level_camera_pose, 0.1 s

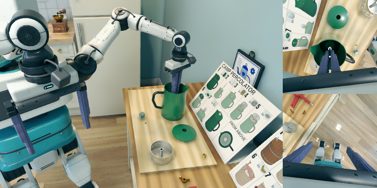R -197 373 370, 0 100 0, -78 0 -62, 128. L 173 561 868, 0 100 0, -78 0 -62, 7. Camera 725, 1 56 83, 100 -1 0
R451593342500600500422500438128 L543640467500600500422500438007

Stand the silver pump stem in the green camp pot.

L543642467500600500422500438000
